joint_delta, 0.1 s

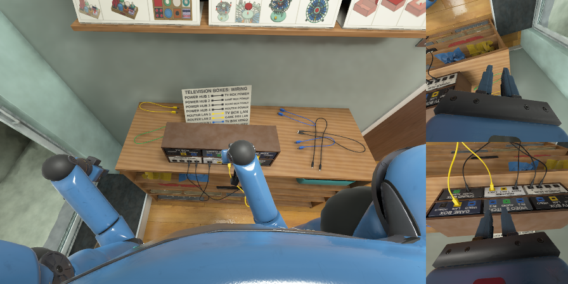R joints -19 -9 138 -9 -107 18, 402 -141 226, 39 -2 -92, 6 100 0, 21. L joints 30 2 125 8 -107 -62, 437 388 217, 35 5 -93, 53 81 25, 22. Torso joints 742. Base. Camera 96 -13 873, 52 -9 -85, -17 -99 0

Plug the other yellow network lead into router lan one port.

R496504496498499502500 L502503493501502499500 B508514471
